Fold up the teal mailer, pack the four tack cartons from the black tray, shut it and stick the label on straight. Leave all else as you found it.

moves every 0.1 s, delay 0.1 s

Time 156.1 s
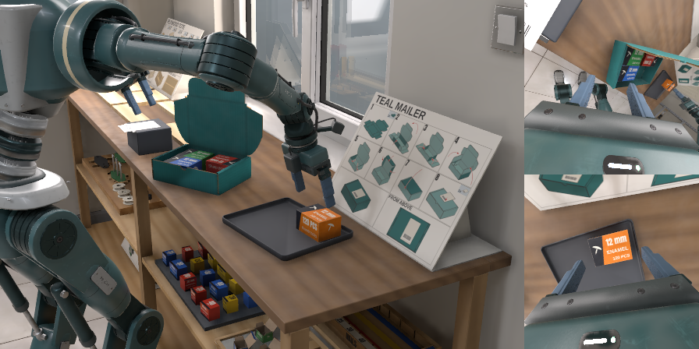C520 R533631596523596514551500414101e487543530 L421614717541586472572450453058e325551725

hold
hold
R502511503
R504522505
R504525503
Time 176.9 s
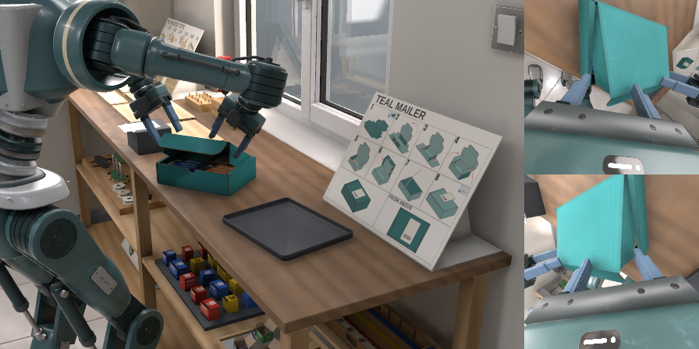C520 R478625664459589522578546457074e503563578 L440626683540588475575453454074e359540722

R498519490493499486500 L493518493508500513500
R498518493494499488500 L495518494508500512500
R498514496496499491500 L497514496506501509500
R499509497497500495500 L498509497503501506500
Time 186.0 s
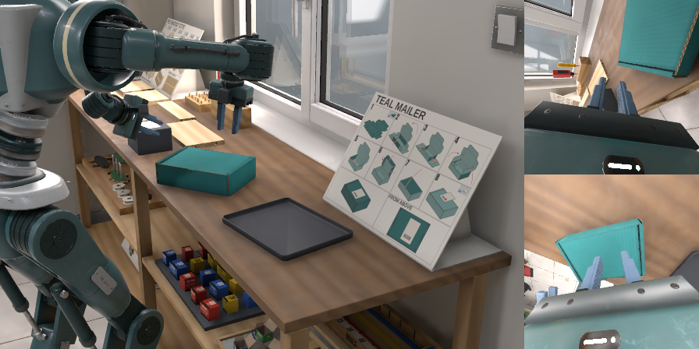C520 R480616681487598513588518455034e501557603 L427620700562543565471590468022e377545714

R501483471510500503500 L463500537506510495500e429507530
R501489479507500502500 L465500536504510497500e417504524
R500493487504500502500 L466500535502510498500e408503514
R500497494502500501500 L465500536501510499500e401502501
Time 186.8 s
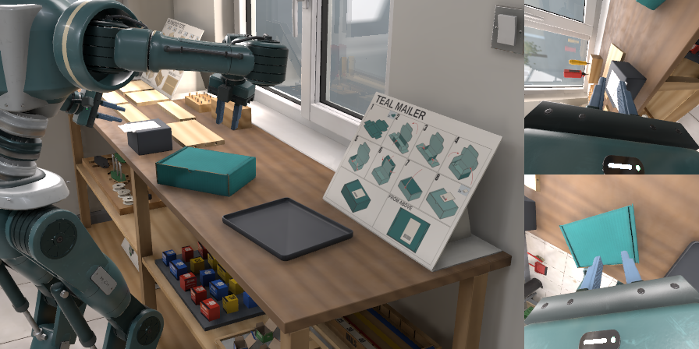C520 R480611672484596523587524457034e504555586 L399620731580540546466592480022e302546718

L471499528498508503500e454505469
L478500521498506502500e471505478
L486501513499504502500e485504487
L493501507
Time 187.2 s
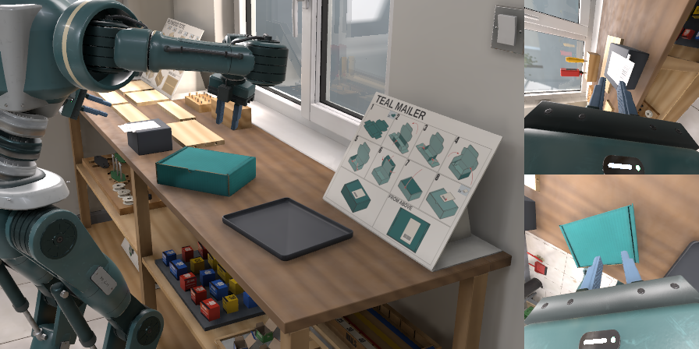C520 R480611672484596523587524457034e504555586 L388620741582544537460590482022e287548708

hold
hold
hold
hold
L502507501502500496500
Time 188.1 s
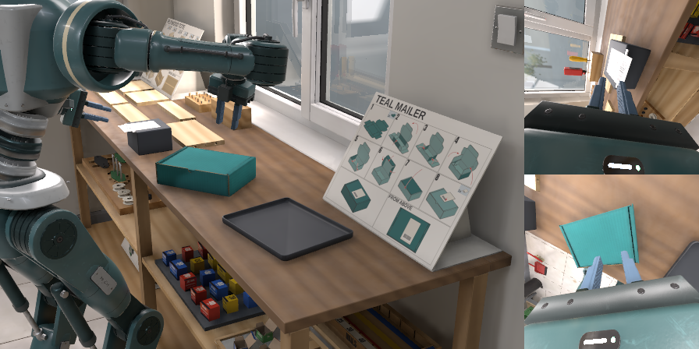C520 R480611672484596523587524457034e504555586 L390627743587529540474596488022e294557712

L507519502505499489500
L508513503504499492500
L511508505503499495500
L512504507502500497500
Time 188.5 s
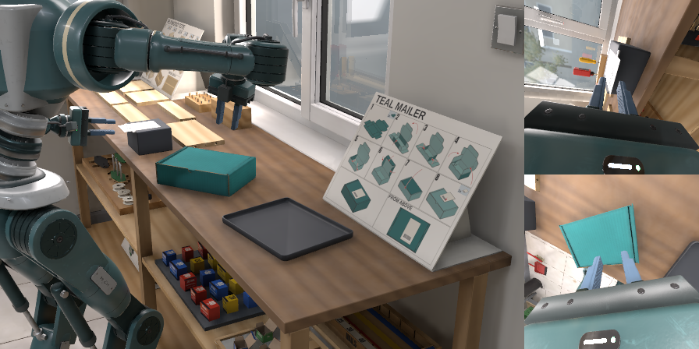C520 R480611672484596523587524457034e504555586 L394634744590511542490599495022e303566715

L512502507501500498500
L510501505
L509501504
L505500503
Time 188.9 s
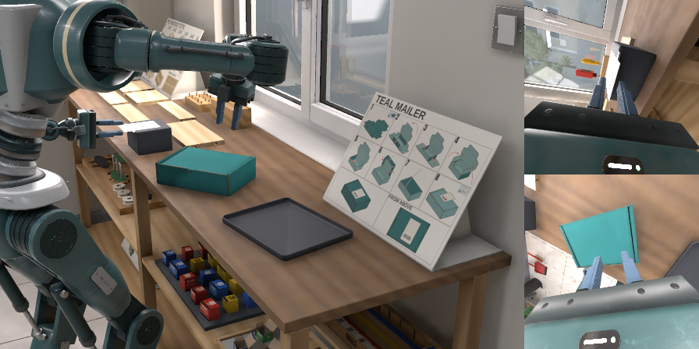C520 R480611672484596523587524457034e504555586 L399635746590509542492600496022e307568716

hold
L500500500500500499500
L500500500500500499496
hold
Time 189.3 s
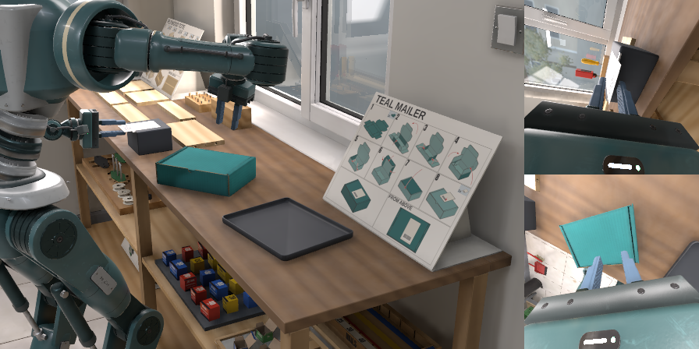C520 R480611672484596523587524457034e504555586 L400635746590509542492600496018e308569716

L500500500500500500496
hold
L500500500500500500496
hold
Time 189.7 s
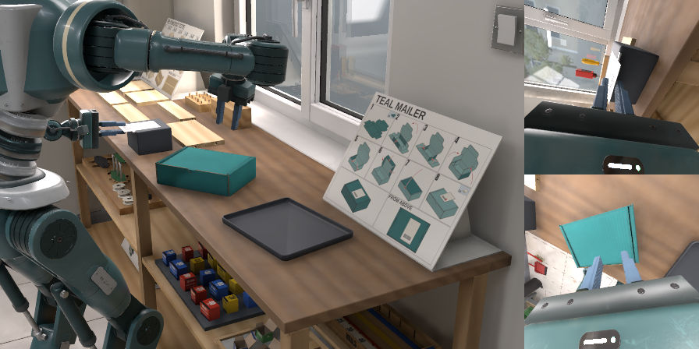C520 R480611672484596523587524457034e504555586 L400635746590509542492600496010e308569716

L500500500500500500497
hold
L500500500500500500497
hold
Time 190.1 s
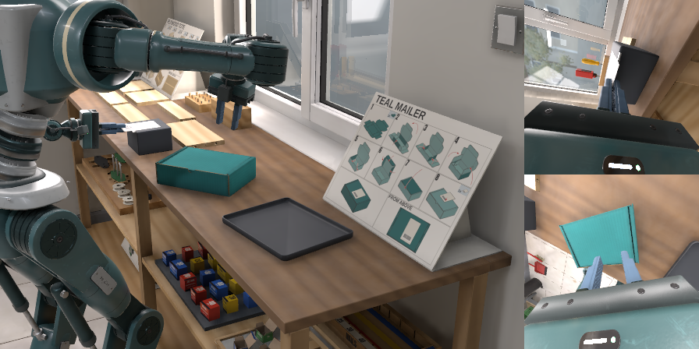C520 R480611672484596523587524457034e504555586 L400635746590509542493600496001e308569716

hold
hold
L497492498500500501500
L494483495
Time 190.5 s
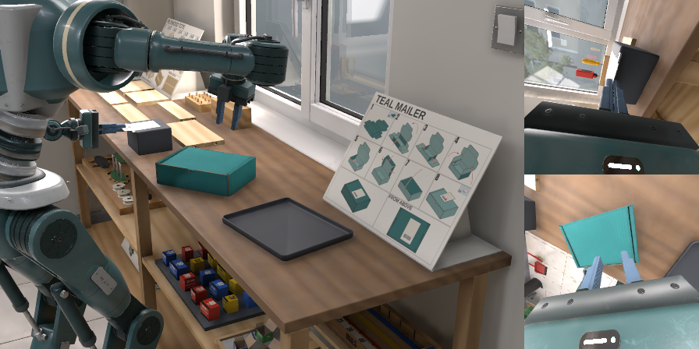C520 R480611672484596523587524457034e504555586 L400635746590509542492600496000e307568716

L493476491499500502500
L498472488498500503500e480479495
L508471480498498505500e485482496
L519473472498495505500e494491499
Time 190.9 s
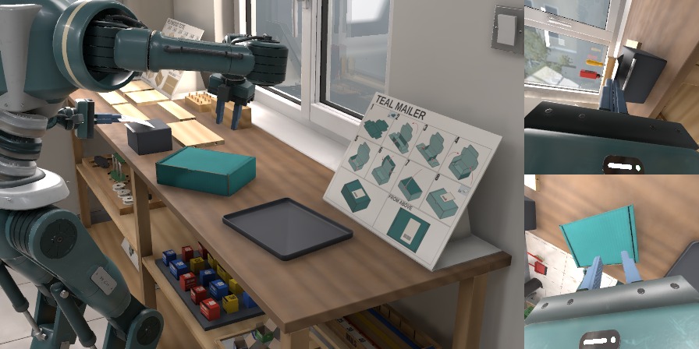C520 R480611672484596523587524457034e504555586 L399622740589515544487599493000e298560714

L529483467498493503500e514504507
L536495465499492501500e533516514
L538501465499490501500e546524515
L538501466499490501500e553526512
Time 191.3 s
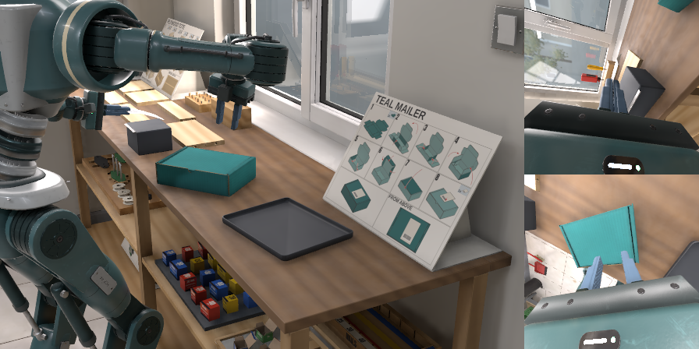C520 R480611672484596523587524457034e504555586 L413618725582519554485598489000e311566719

L538501465500490501500
L538500465500490501500
L538500466499490501500e561532491
L538500466500490500500e562530485
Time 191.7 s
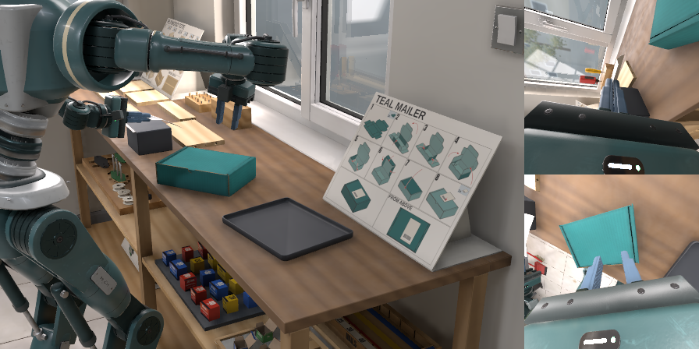C520 R480611672485596523587524457034e504555586 L430618709572521566485598486000e337579718

R500500500 L538500466500490500500e561530477
L538500466500489500500e558528470
L537501466501490499500e556524464
L537504465501490499500e553520459
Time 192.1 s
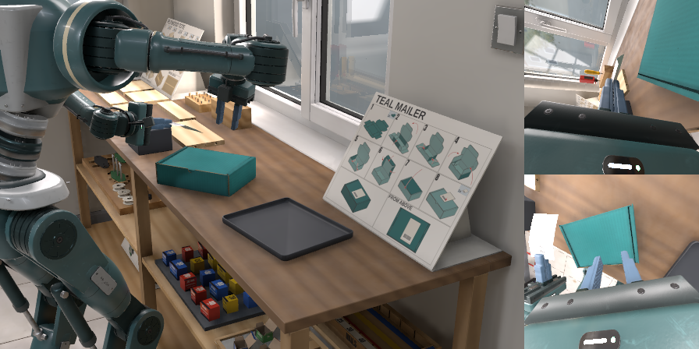C520 R480611672484596523587524457034e504555586 L444618695562520576487598484000e363592704

L537507465501490499500e549516454
L537508466501491499500
L532508470500492500500
L526508476500494500500
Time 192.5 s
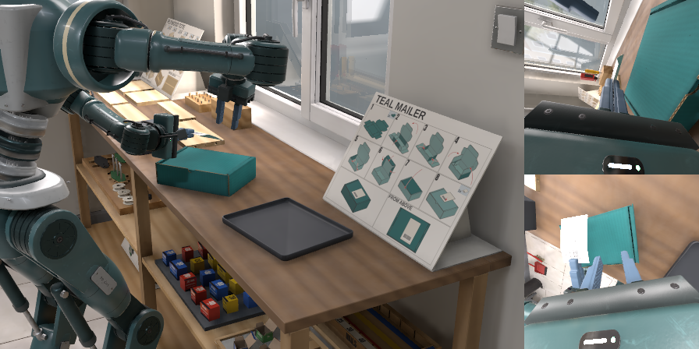C520 R480611672484596523587524457034e504555586 L461622678548518586491598484000e382597682

L518506484500496500500
L511504491500498500500
L505502496
hold
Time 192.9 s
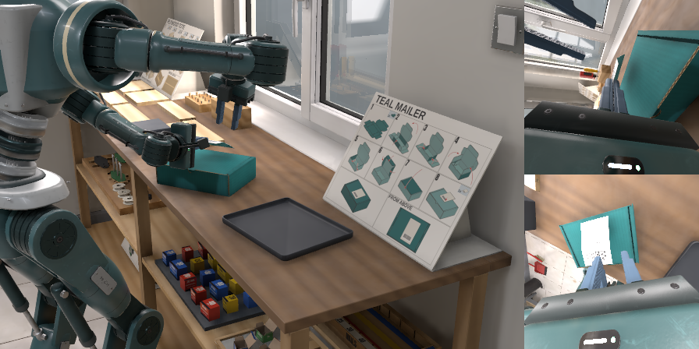C520 R480611672484596523587524457034e504555586 L466624673544518588492598484000e387598673

hold
L500500500
hold
hold
R498509508498500498500 L499506498e494509493
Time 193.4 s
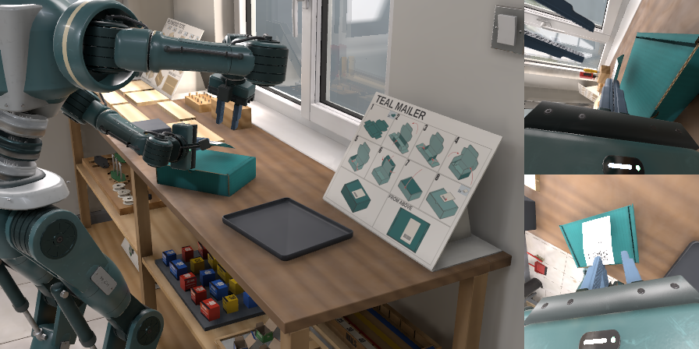C520 R480611672484596523587524457034e504555586 L466624673545518588492598484000e387598673

R495518516495500495500 L497512496e491514488
R491527523492500493500 L496514496e493510490
R490531528490500492500 L497513497
R490531527491500493500 L498512496
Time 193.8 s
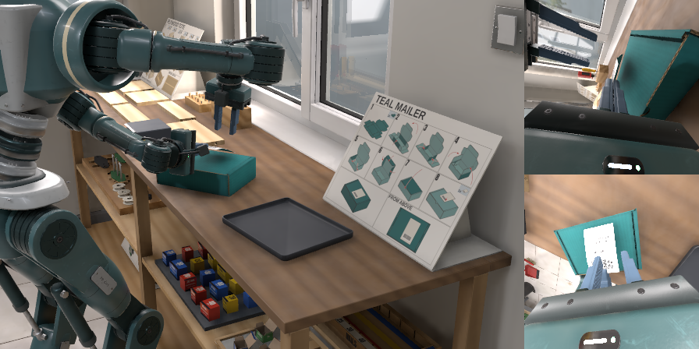C520 R478620680492599514589513456034e500558603 L465629671545518588492598484000e384602669

R492527522492500493500 L499511497
R495522515495500495500 L499509496
R497519509498500497500 L499507497
R498517504499500499500 L499504499
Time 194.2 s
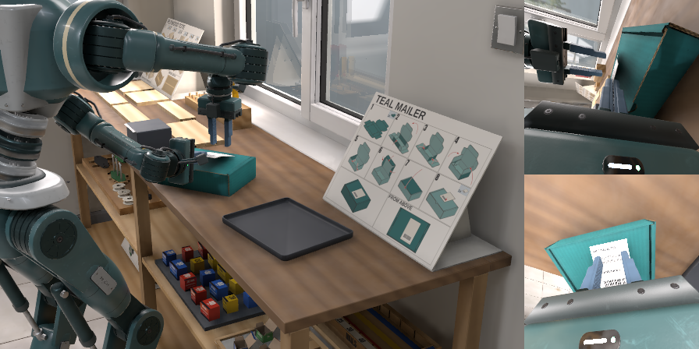C520 R475632689500600503589501455034e493563616 L465633670545518587492598484000e383603666

R499516501
R500514500 L500501500
R500511499 L500500500500500500513
L500500500
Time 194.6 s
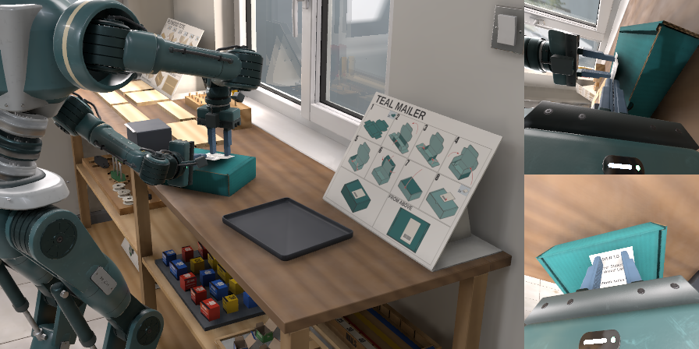C520 R475638690500600502589501455034e492566617 L465634670545518587492598484000e383603666

R500505500
hold
hold
hold
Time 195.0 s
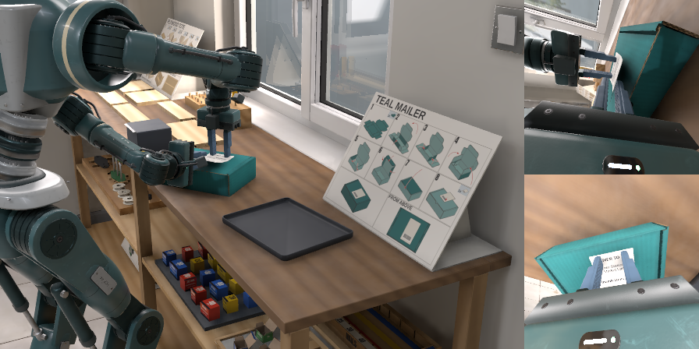C520 R475638690501600503589501455034e492566617 L464634670545518587492598484013e383604666

L498499498496500502500
L496498496491500504500
L495497496487499506500
L492497496485499507500
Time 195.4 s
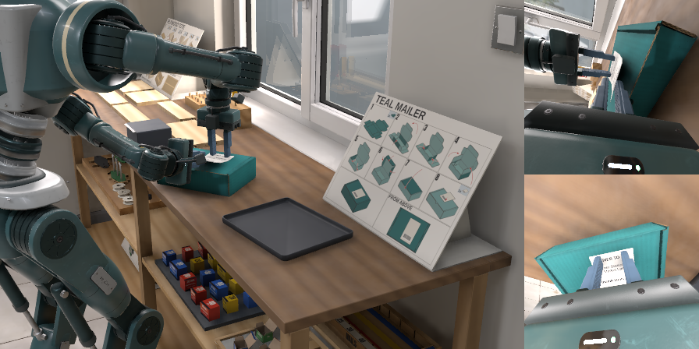C520 R475638690501600503589501455034e492566617 L463633668543531585486595472013e382604668

L483497501486500507500
R500503499 L473497507489500506500
R500495498 L463497513491500504500e472505528
R498487495 L456496518491500504540
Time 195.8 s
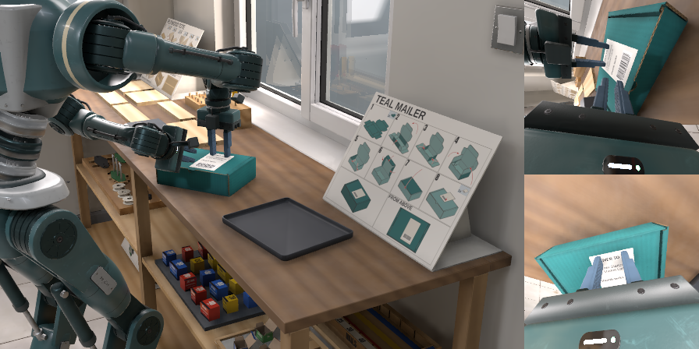C520 R475638689500600502589501455034e492565617 L451632671540550577477587456013e373606678

R493487485e509490490 L454493522492500504540
R488495475 L454492524492500504540
R490504479 L457489527492499504535
R494510488 L459487529492499504500
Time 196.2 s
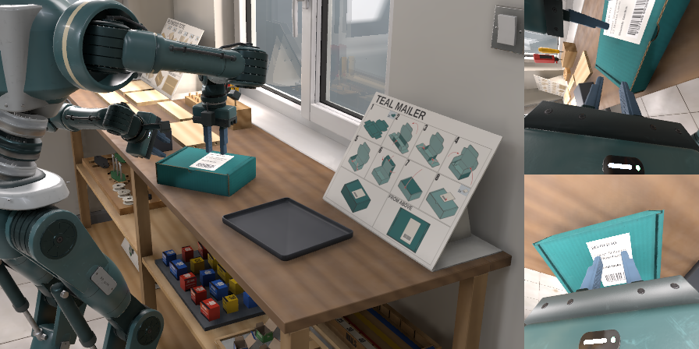C520 R471635682501600503589501455034e496563611 L434629680537561570472580446039e355606691

R498512495 L461486530493499504500
R499510498 L462486530493500504500e460485524
R499497498 L467487526494500503500e464484521
R498486495 L473489521495499502500e470486515
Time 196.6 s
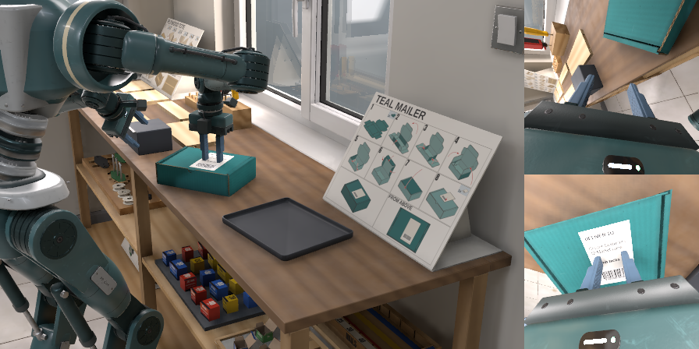C520 R470638680500600502589501455034e496565610 L417622694533570563468571437060e338601702

R493487485 L482493515496499502500e479490508
R488496476 L489496509
R491505479 L495498504499500501500
R494511488500500500500
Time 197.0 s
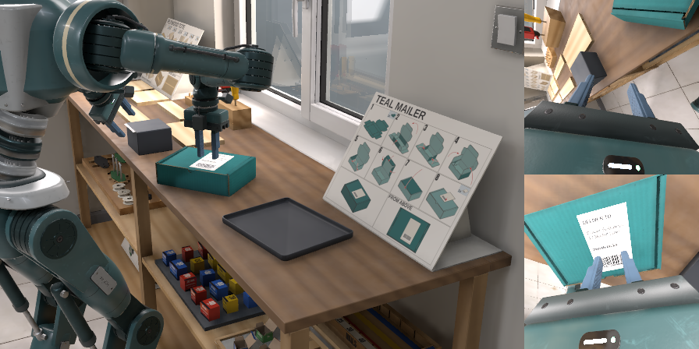C520 R466635673501600502589500455034e498563605 L410619699531574560466567434060e331597705

R497512495
R499509498
R500495500
R502481500500500500526
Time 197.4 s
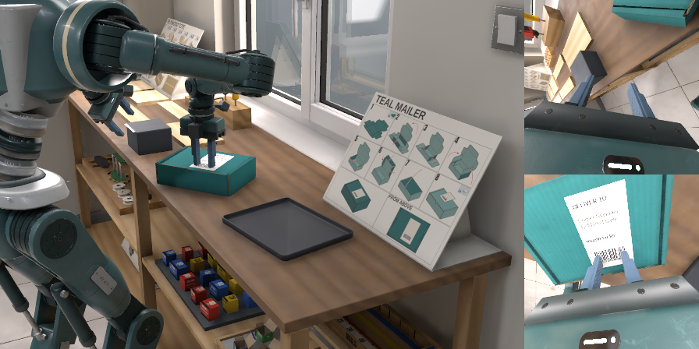C520 R465639670501600502589500455034e498565604 L410619700530575559466566433060e331597705

R508475499501500500500
R516475496501500501500
R528478491502500502500
R538481488503500503500e512485466
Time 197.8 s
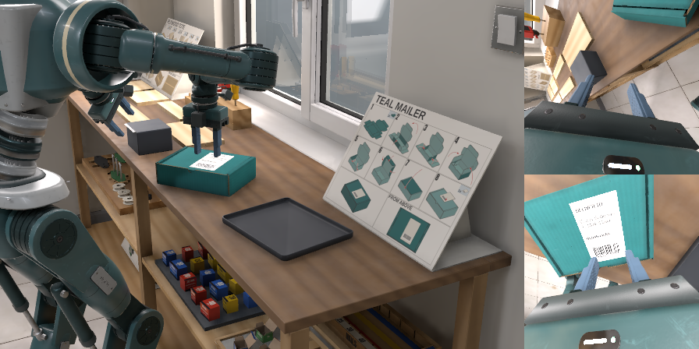C520 R470628669500600504589502455057e502559597 L410619700530575559466567433060e331597705

R542484486504500503500e510486464
R544484486504500503500e507489465
R544484486503500503500e504492468
R542484487503500502500e503491471
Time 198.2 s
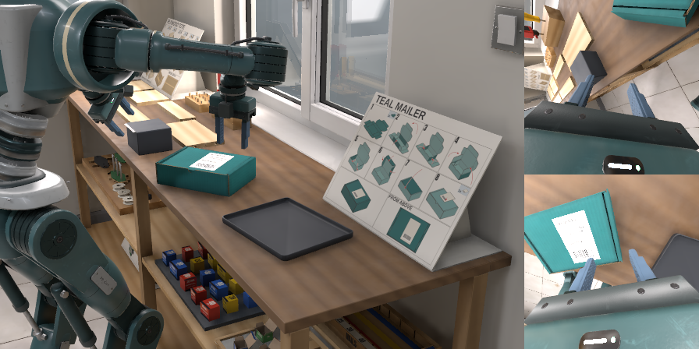C520 R489620662495599510589509455060e505554582 L410619699530575559466567433060e331597705

R536487488503500502500
R529489490503500502500
R520492494
R511496496
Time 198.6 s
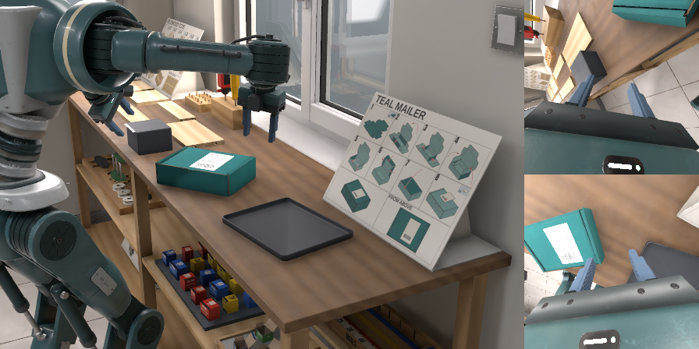C520 R504614657492599515589514456060e505552573 L410619699530575559466567433060e331598705

R505498499500500500500
hold
hold
hold
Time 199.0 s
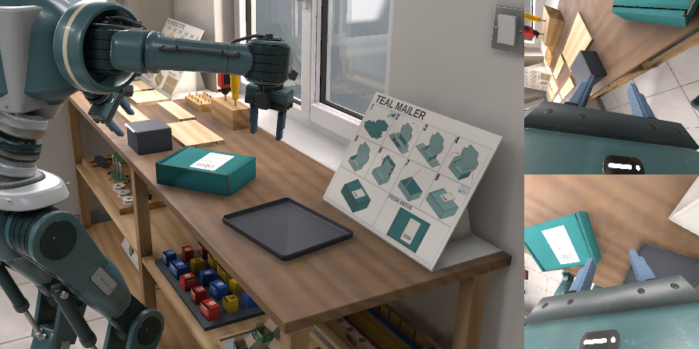C520 R506614657492598515589514456060e505552573 L410619699530575559466567433060e331598705

hold
hold
hold
hold
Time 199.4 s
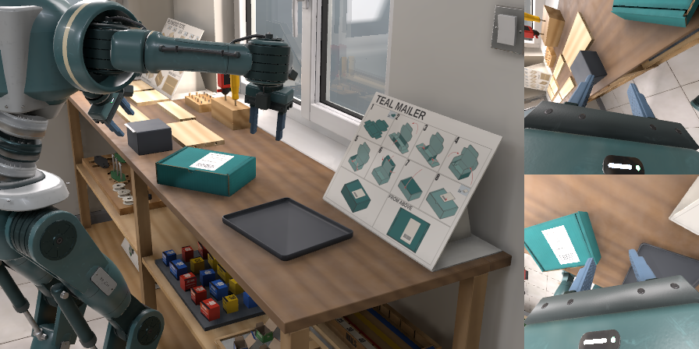C520 R506614657492599515589514456060e505552573 L410619699530575559466567433060e331598705

hold
hold
